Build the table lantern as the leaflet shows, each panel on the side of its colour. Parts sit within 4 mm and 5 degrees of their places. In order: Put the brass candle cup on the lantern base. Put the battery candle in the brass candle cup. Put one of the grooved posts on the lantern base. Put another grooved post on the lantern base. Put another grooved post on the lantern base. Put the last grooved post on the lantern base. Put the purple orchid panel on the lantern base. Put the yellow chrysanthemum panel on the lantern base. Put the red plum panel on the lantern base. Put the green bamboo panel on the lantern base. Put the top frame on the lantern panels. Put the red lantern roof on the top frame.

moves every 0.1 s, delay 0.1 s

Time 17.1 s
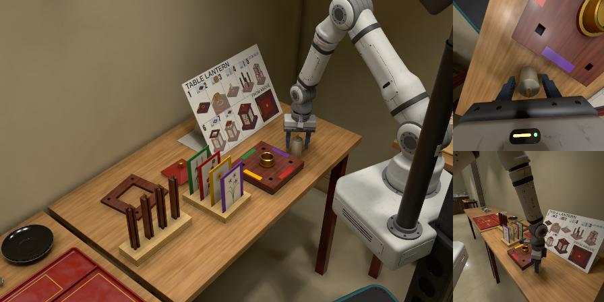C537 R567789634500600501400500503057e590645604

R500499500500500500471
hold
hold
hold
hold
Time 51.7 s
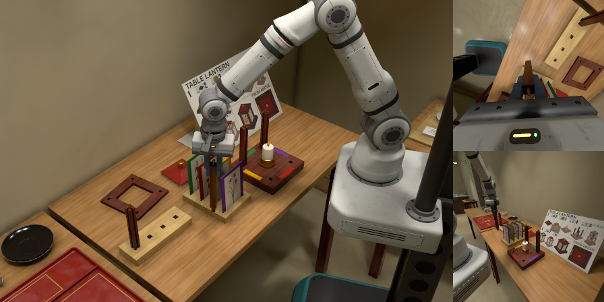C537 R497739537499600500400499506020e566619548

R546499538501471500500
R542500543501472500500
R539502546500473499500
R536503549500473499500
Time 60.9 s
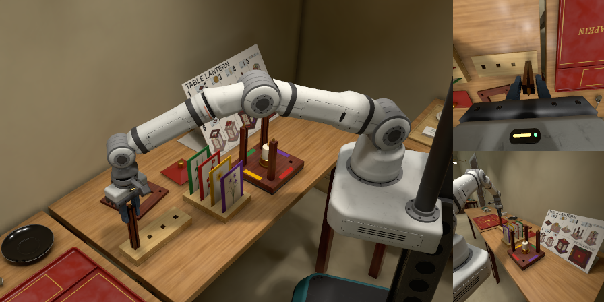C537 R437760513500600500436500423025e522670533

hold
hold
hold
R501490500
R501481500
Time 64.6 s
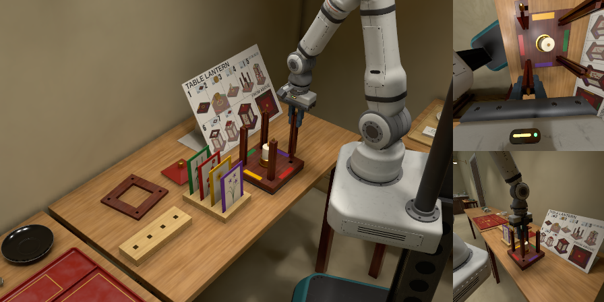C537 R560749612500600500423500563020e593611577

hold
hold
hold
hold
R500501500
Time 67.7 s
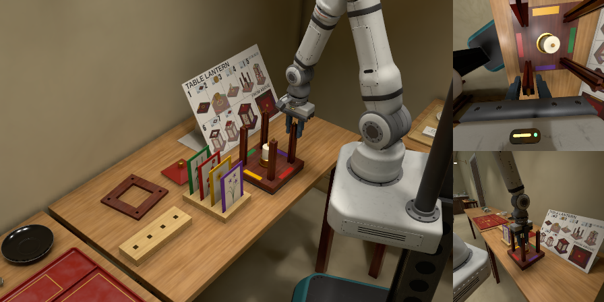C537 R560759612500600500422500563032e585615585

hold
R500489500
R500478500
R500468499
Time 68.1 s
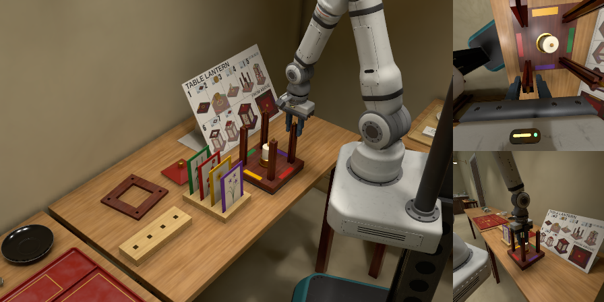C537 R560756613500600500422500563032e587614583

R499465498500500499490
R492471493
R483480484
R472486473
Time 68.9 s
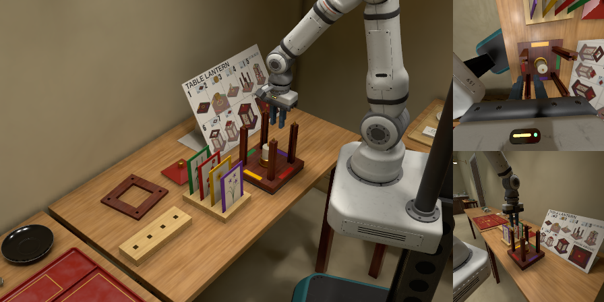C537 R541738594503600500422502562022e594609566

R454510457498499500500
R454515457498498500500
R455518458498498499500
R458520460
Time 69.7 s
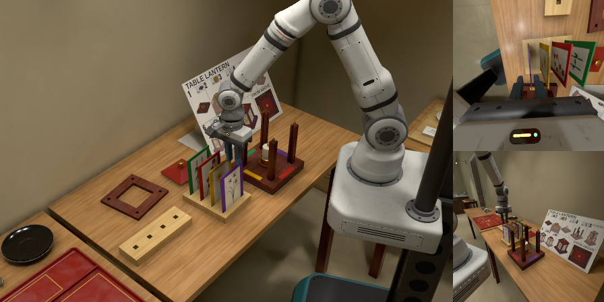C537 R508750563506600497420506560022e565619559

R497503498
hold
hold
R501507502
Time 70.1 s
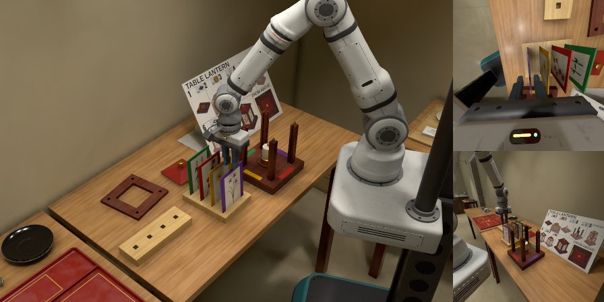C537 R507752562505600497420506560022e562621559

R501515503
R502522503
R502524502
R502521500
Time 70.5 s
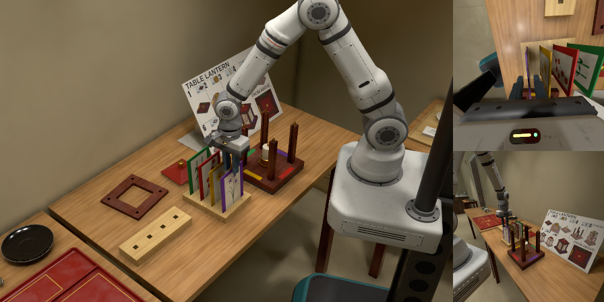C537 R507759563505600497420506560022e558623560

R501515500
R500508500
hold
hold
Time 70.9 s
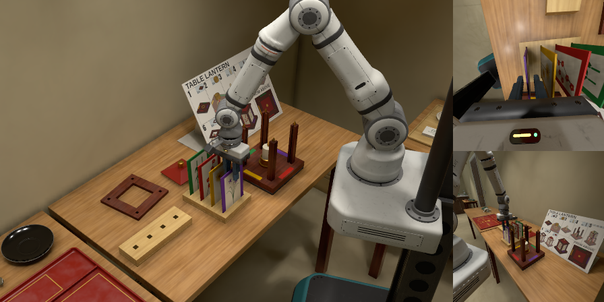C537 R508764563505600497420506560022e553627560

R501500499500500500478
hold
hold
hold
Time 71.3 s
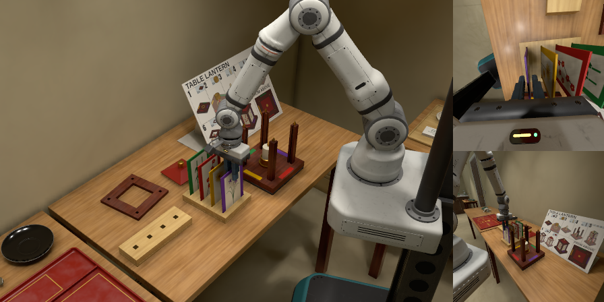C537 R508764562505600497420506560010e553627560

hold
hold
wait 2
R499491501
R499481501
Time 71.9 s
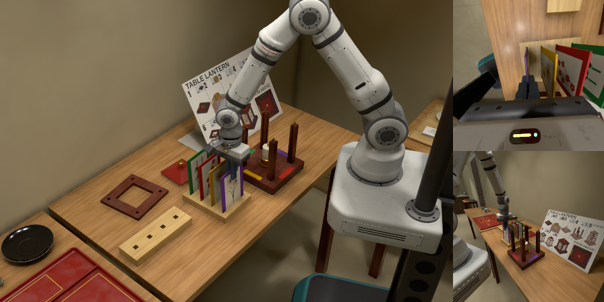C537 R508764562505600497420506560002e553627560

R501473503
R504468508501499501500
R510462518500495500500
R518459529500492500500
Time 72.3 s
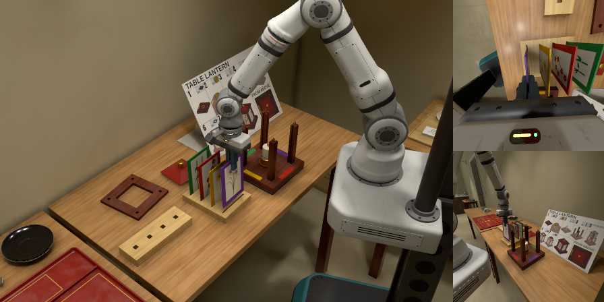C537 R508754564504600497420505560002e561621560

R522459536500488500500
R523461539501485500500
R522463541501482500500
R522465543501480500500
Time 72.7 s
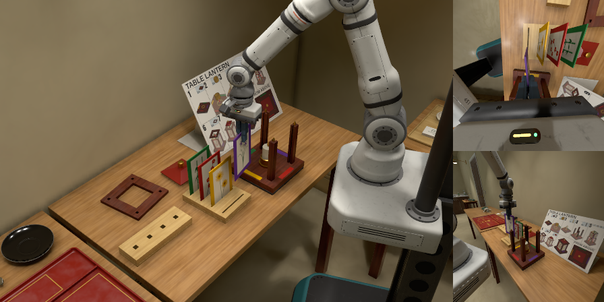C537 R517736578504600498411505545002e579613563

R521466543501477500500
R520466541501474501500
R519468539500471501500
R520471537500469500500
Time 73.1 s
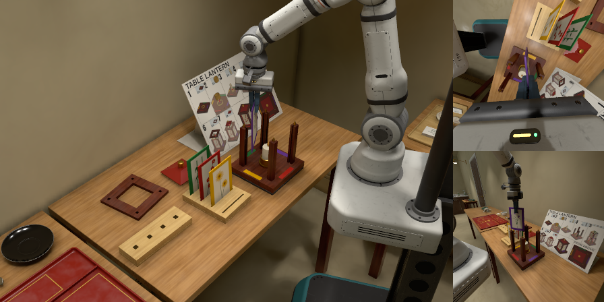C537 R526721596503600500401503513002e592609564

R521476533501467500500
R522481528501465501500
R524487524500464501500
R526492521499465501500
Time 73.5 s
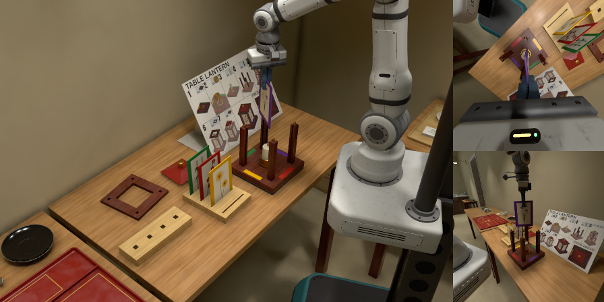C537 R535711611502600501406502465002e601608563

R526498520500469500500
R524502519500475500500
R516507514500484500500
R509511508500493500500
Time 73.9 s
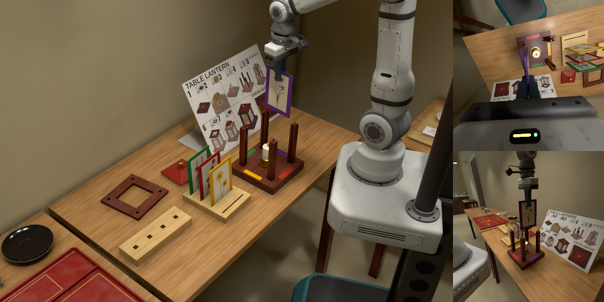C537 R546709619500600500432500427002e605607563

R504509503
hold
hold
hold
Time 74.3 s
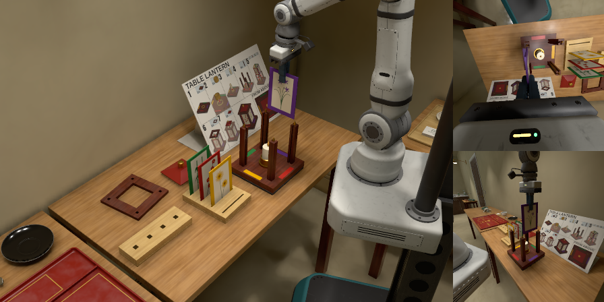C537 R548713622500600500437500423002e604607564

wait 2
R500501500
R500503500
R500505500
R499505500
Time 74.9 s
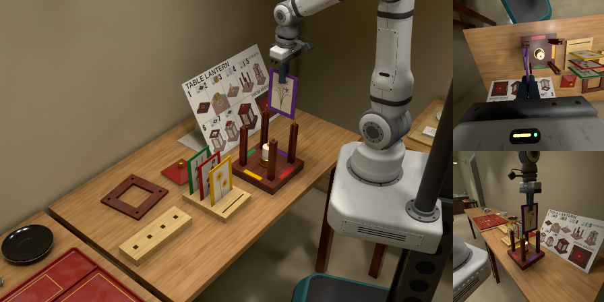C537 R548713622500600500436500423002e604607564

R499505500
R499506500500499500500
R500506500
R500505500
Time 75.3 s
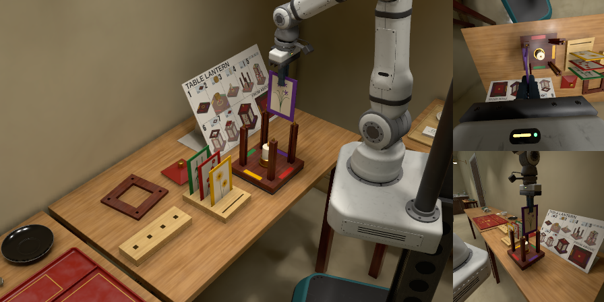C537 R548716622500600500437500422002e603608565

R500505500
R500505500
R500505500
R500505500
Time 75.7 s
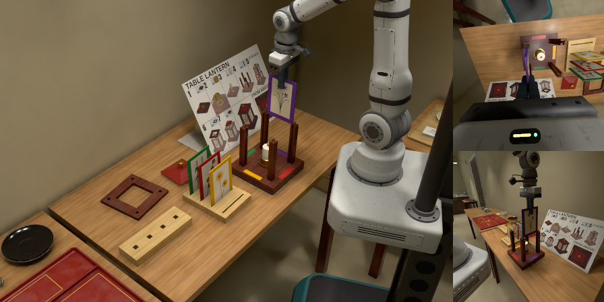C537 R548718622500600500437500422002e602608566

R500504500
R500502500
hold
hold
R500510500
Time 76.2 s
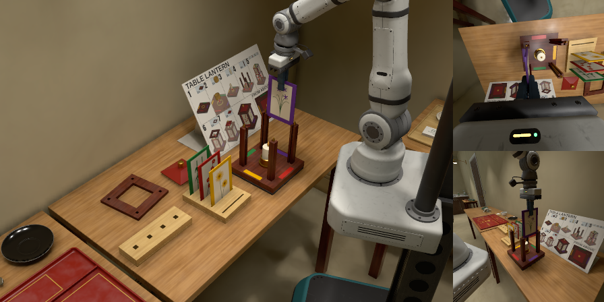C537 R548720622500600500437500422002e601608567

R500522501
R500531501
R500535501
R501538500
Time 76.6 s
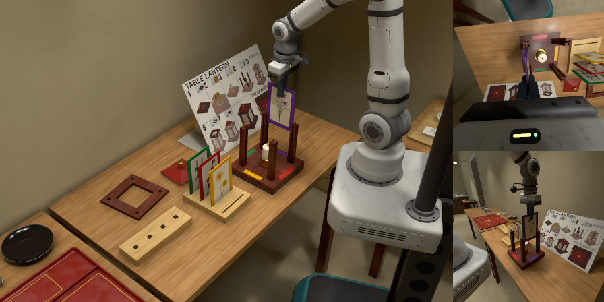C537 R548728622500600500437500422002e597609571

R500538500
R500538500
R500537500
R500533500
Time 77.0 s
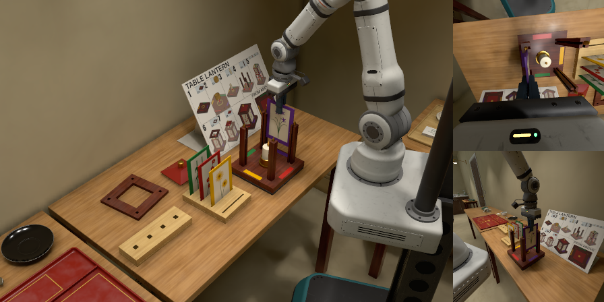C537 R548745622500600500437500422002e588613581

R500527500
R500517500
R501509500
R501504499
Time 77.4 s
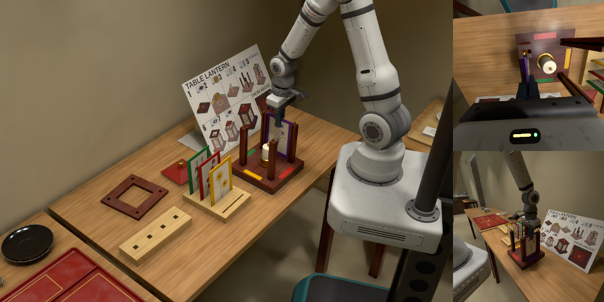C537 R548757622500600500437500422002e581618588

hold
hold
R500501500
R500500500
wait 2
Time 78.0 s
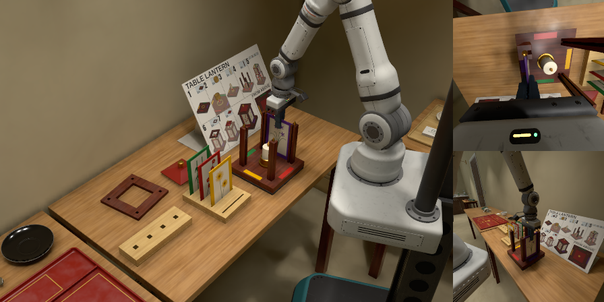C537 R548757622500600500437500422002e580618589

hold
R500500500500500500517
hold
hold
hold
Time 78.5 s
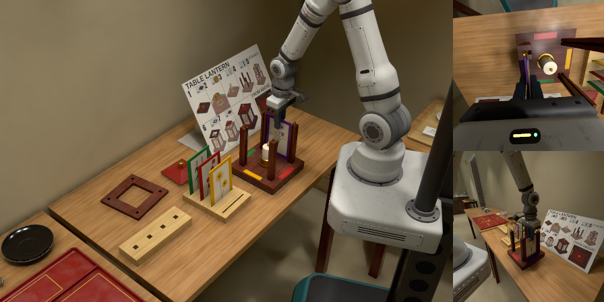C537 R548758622500600500437500422016e580618588

hold
hold
R500490500
R500481500
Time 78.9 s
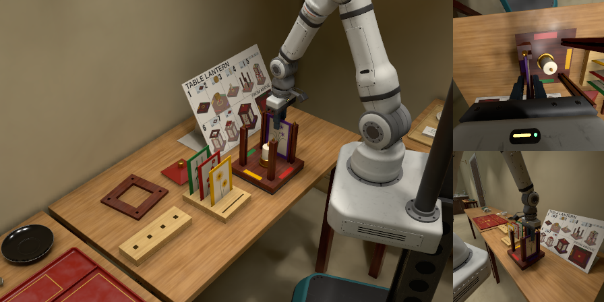C537 R548757622500600500437500422019e580618589

R499475498
R496475495500499500503
R487480486499492500500
R478487476499484500500
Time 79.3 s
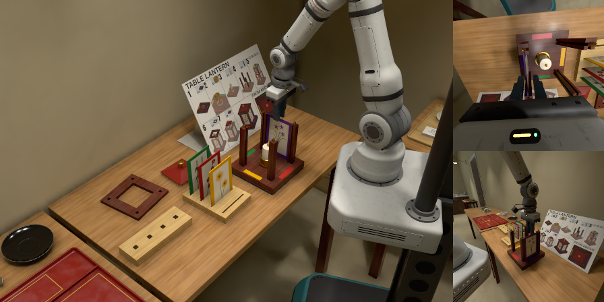C537 R546747620500600500439500421019e586614582

R472494468499477501500
R468498464499472501500
R468500464499469500500
R468502465499467500500
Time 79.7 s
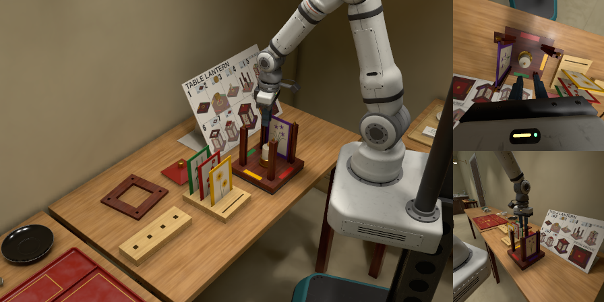C537 R534744606500600499471499404022e584613575

R468504466498467500500
R469505466498467500500
R468505467498467500500
R468505468498467500500
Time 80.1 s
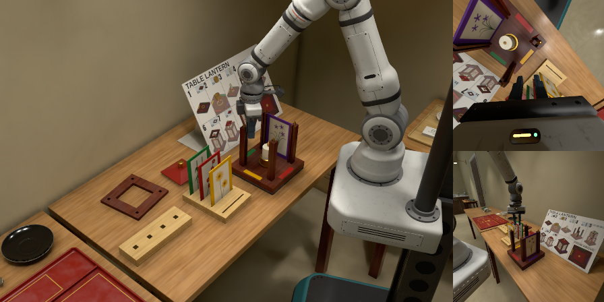C537 R521746592501600497521497402022e576615571

R468506468498467500500
R467506469499467500500
R468506470499471500500
R472506472499476500500
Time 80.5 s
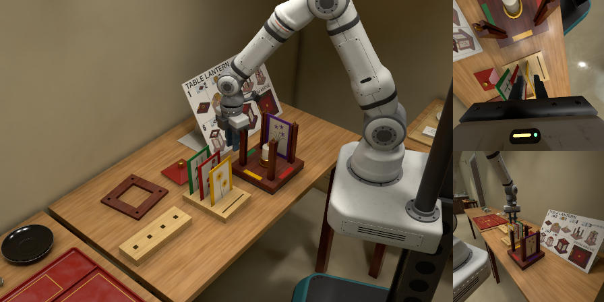C537 R506749578504600497565495424022e565620567

R479508479499483500500
R487508487499491500500
R494506494500497500500
R498501498500499501500
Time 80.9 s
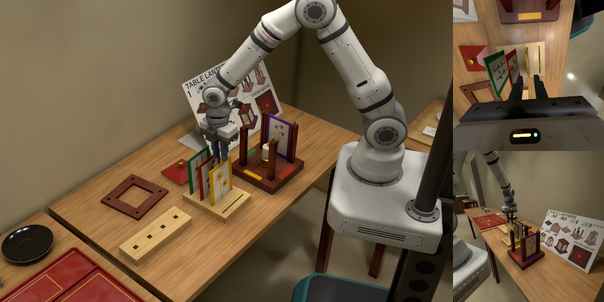C537 R498752570505600497579494439022e557624563

hold
hold
hold
hold
R501508499
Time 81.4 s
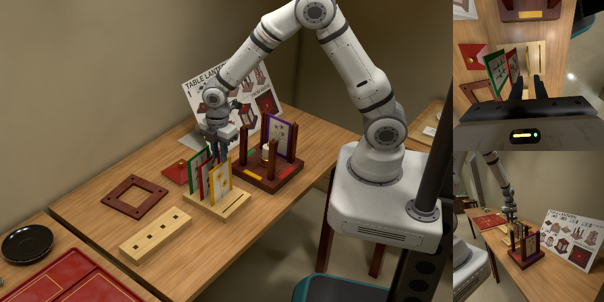C537 R498752570505600497580494440022e557624563

R501516499
R501522499
R501523499
R501520499
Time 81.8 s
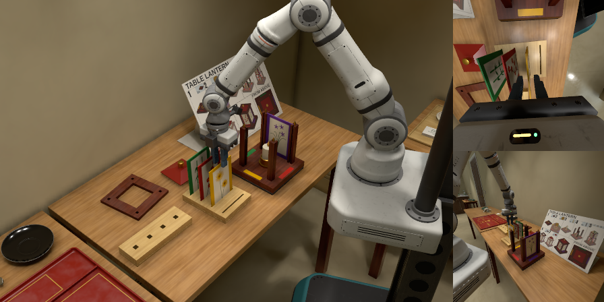C537 R498758569505600497580494440022e553627563

R501515499
R501508500
hold
hold
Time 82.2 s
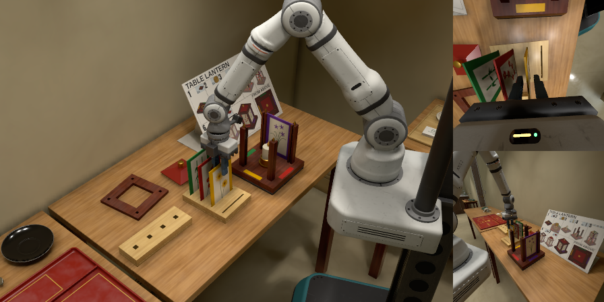C537 R499765569505600497580494440022e549630564

R500500500500500500478
hold
hold
hold
hold
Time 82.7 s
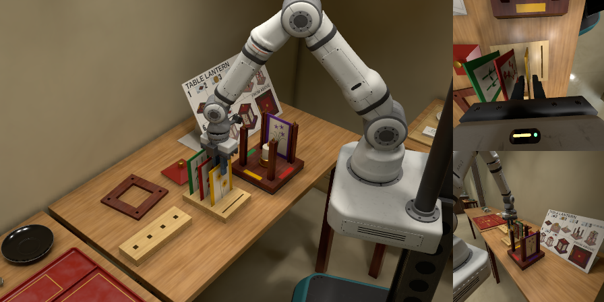C537 R499765569505600497580494440012e549630564

hold
hold
hold
R500490500
R500480501
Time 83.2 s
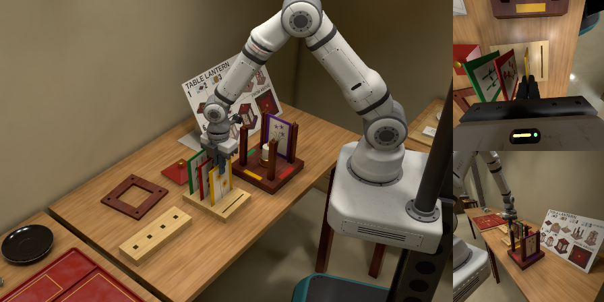C537 R499765569505600497580494440002e549630564

R502470503500502500500
R507464505500506500500
R515458510500515500500
R522455515500524500500
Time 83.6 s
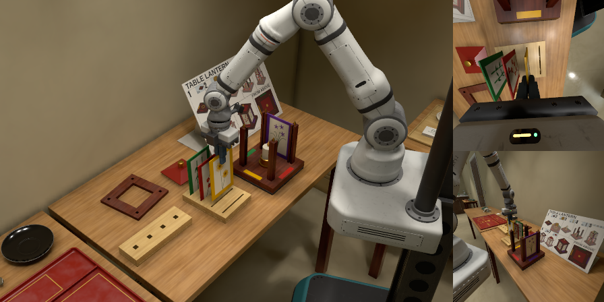C537 R500753570504600496577495437002e557624563

R524456517501531500500
R524460517501534500500
R522464516501536500500
R520466517502537500500
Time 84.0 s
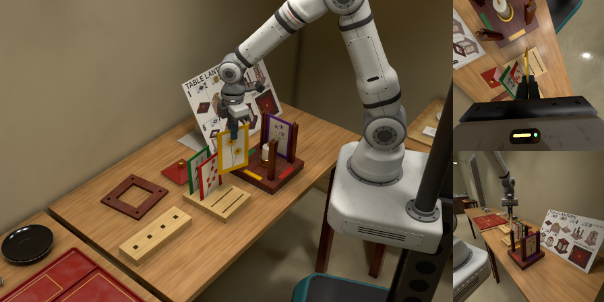C537 R509734577502600496543496410002e576614563

R518468518502537500500
R517469519501537500500
R518471521501538499500
R519474523501537499500
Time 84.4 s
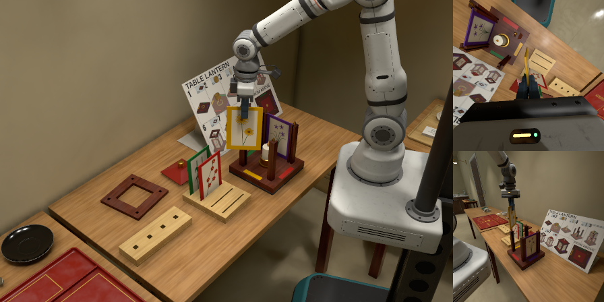C537 R518720585499600498489498401002e591609562

R520479524501533499500
R521486525501527499500
R516498519501517499500
R510506511501508499500
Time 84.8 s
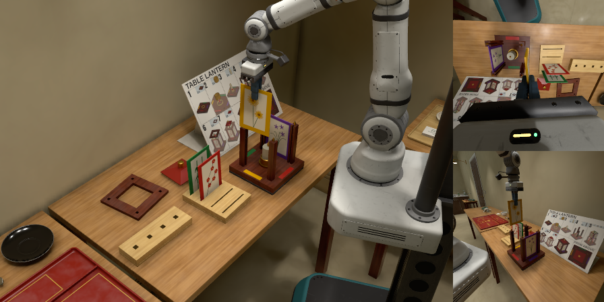C537 R526711595500600499443499418002e600608561

R504506505501503500500
R501502502500501500500
R501500500
hold
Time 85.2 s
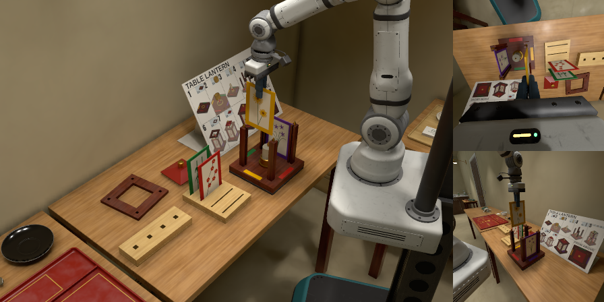C537 R529713598500600500437500423002e600608561

hold
R500502500
R500504500
R500505501
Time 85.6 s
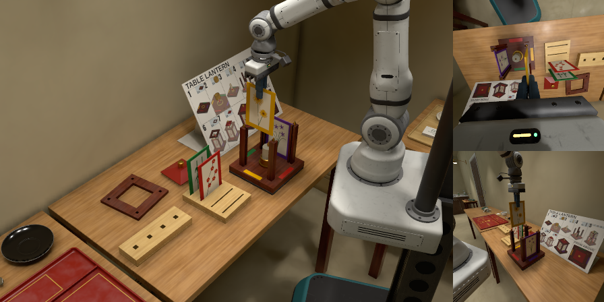C537 R529714598500600500437500423002e600608561

R500505501
R500505501
R500505500
R500505500
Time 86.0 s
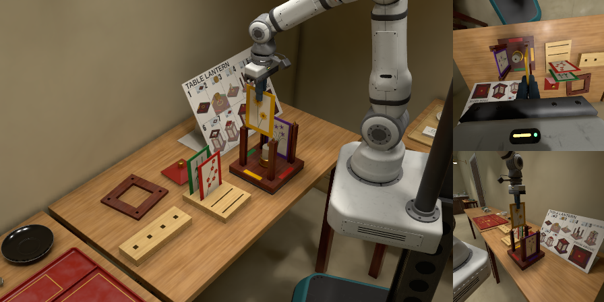C537 R529716599500600500437500423002e599608562

R500505500
R500506500
R500506500
R500505500
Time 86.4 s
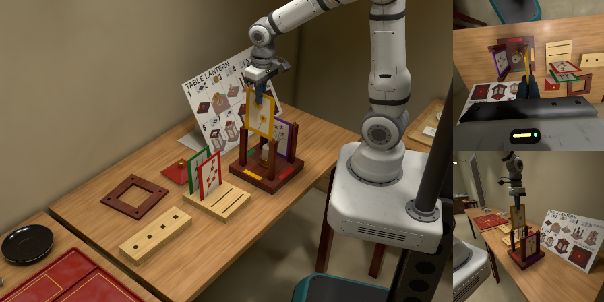C537 R529718599500600500437500423002e597608563

R500504500
R500503500
hold
hold
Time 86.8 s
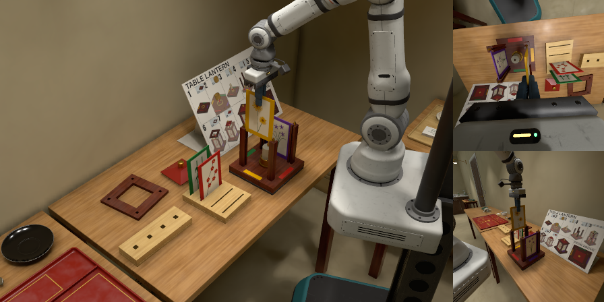C537 R529720599500600500437500423002e596608563

hold
R501510500
R501521500
R500531501
R500536501
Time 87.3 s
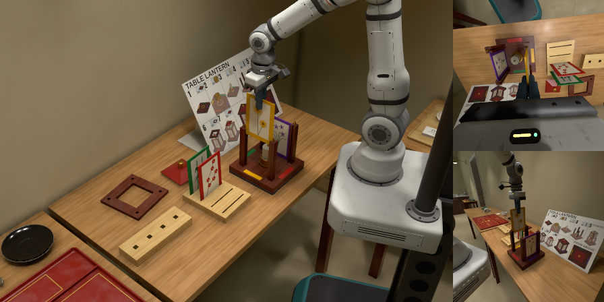C537 R529725599500600500437500423002e594609565

R500538500
R500538500
R500538500
R501537500
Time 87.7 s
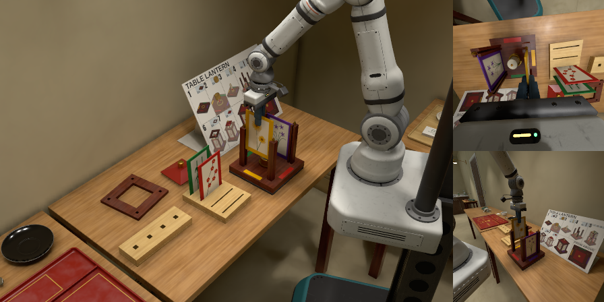C537 R529741599501600500437500423002e583612570

R501532500
R500526500
R500517500
R500510500
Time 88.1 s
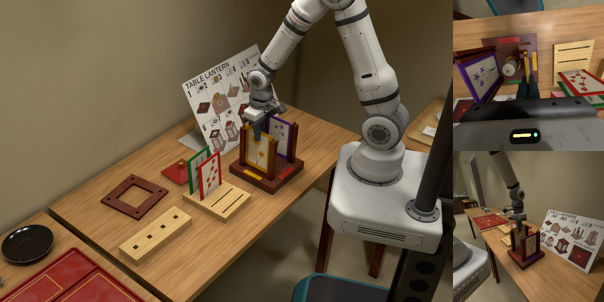C537 R529755599500600500437500423002e573618576

hold
hold
hold
R500501500500499500517
